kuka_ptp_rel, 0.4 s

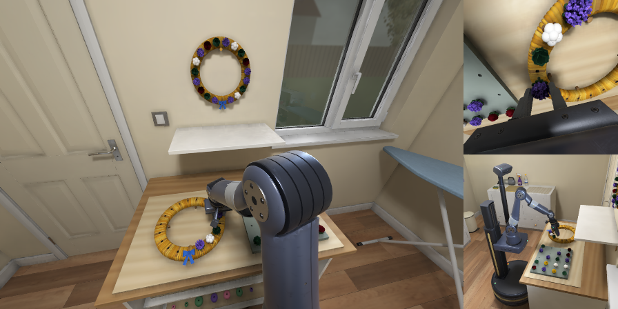R joints -17 25 100 -9 37 23, 504 113 111, 34 0 -94, -1 100 0, 35. Torso joints 420. Base. Head -10 30. Camera 30 138 691, 85 -15 -50, -17 -98 0

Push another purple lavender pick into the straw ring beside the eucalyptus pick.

PTP_REL {A1 0.29, A2 2.57, A3 1.58, A4 -0.83, A5 -4.12, A6 0.79}
GRIP(25.8)
